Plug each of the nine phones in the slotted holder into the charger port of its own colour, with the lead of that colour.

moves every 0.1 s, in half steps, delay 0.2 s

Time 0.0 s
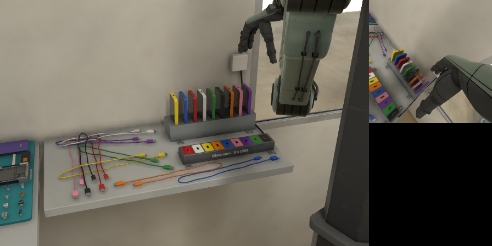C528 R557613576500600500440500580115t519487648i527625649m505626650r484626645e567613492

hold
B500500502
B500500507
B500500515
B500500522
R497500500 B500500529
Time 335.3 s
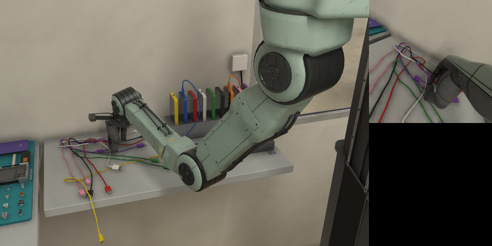C528 R437689554488599497475500597001t522541629i524570631m508553590r486548579e510646462

Rt500505500i501495500
Rt500504500i500495500
Rt500504500i500495499
Rt500505499i501495498
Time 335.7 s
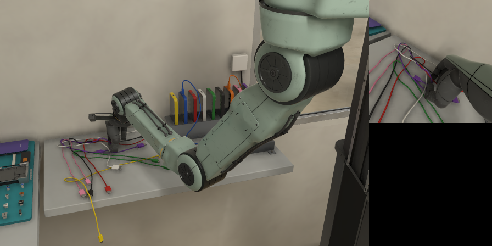C528 R437689554488599497475500597000t522545629i525564631m508553590r486548579e510646462

Rt500502499i500498499
Rt502512493i503488492m500500498r500500499
Rt504523485i505479484m500500496r500500496
Rt505530478i507472476
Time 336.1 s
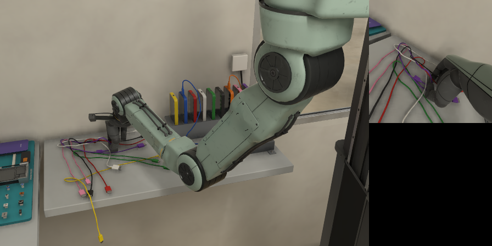C528 R437689554488599497475500597000t522546630i525563632m508553589r486548579e510646462

Ri507473477m500500496r500500496
Rm500500496r500500497
Rt505529479m500500496r500500497
Rm500500496r500501497
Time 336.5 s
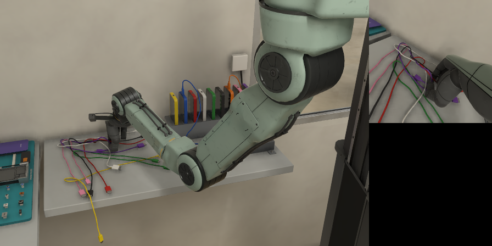C528 R437689554488599497475500597000t522548628i525562631m508553585r487548575e510646462

Ri507473477m500500496r500501497
Rt505529479r500501497
Rm500500497r500501497
Rm500501497r500501497
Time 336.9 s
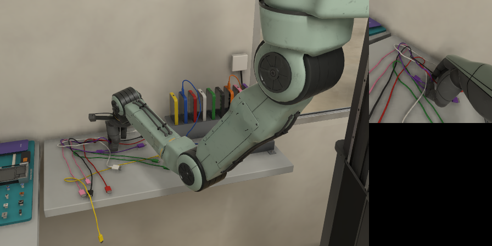C528 R437689554488599497475500597000t522548629i525562630m508553580r486549571e510646462

Rr500501498
Rm500501498r500502499
hold
R500496500
R501492501
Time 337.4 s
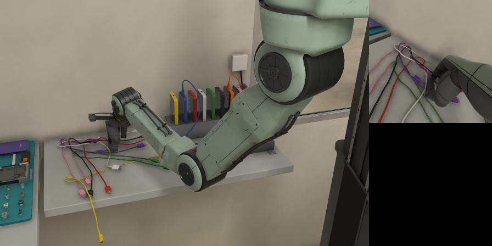C528 R437689554488599497475500597000t522548629i525562631m508554576r486551568e510646462

R503484503
R506478502
R506472505
R506470505
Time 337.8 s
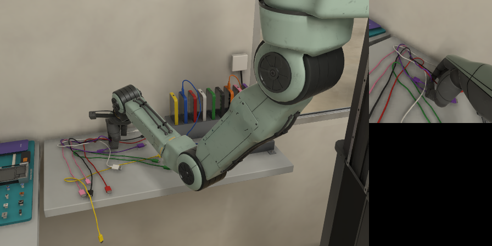C528 R438687555488599497475500597000t522548629i525562631m508554576r486552568e510646463

R503472505
R503474505
R502482504
R500488503
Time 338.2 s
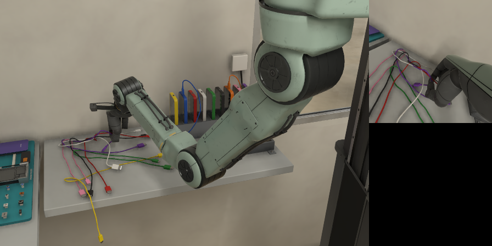C528 R439681556488599497475500597000t522548629i525562631m508554576r486552568e510645464

hold
hold
hold
hold
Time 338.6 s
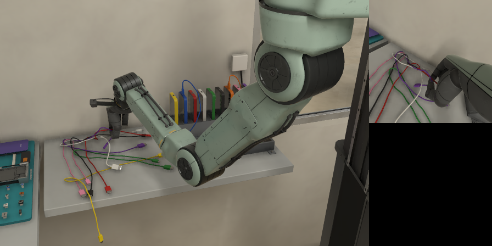C528 R439679556488599497475500597000t522548629i525562631m508554576r486552568e509644465

R501498499501500496500
R501498499502500491500
R501496499505500483500
R501496499507500474500
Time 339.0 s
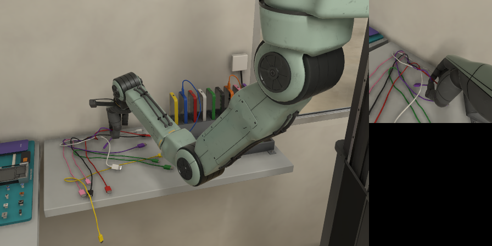C528 R439678556490600497475500597000t522548629i525562631m508554576r486552568e509644465

R501496496509500465500
R502498494510500458500
R502500491513500453500
R502498491513500450500
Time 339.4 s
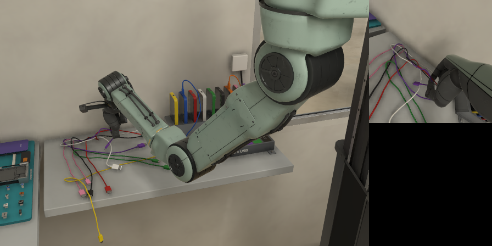C528 R441678556512599503475500597000t522548629i525562631m508554576r486552568e503641465

R502498491514500451500
R502500491513500455500
R504502493509500463500
R502500494507500471500
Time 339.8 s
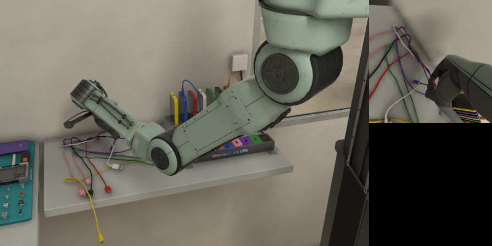C528 R443677555547587512475500597000t522548629i525562631m508554576r486552568e493635464

R502500494504498480500
R503500497503498487500
R501500499502500494500
hold
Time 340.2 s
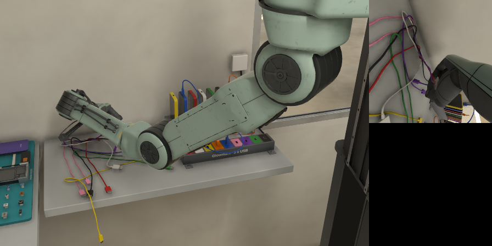C528 R444677554564575516475501597000t522548629i525562631m508554576r486552568e487630463

hold
hold
R500496500499500504500
R501490499498500509500
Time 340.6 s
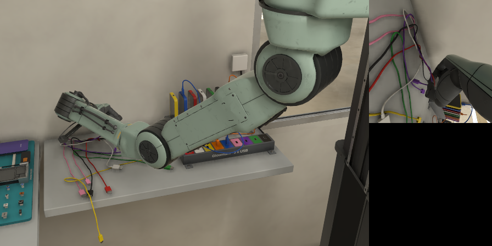C528 R444677554565574517475500597000t522548629i525562631m508554576r486552568e486630463

R501486499497500516500
R500486500493500523500
R499486499491500532500
R497488497490500539500
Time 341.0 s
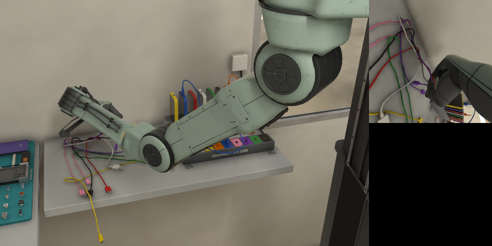C528 R444675553558580515475500597000t522548629i525562631m508554576r486552568e488632463

R494496498490500542500
R494502498488502540500
R494510498491502535500
R494516498493500526500
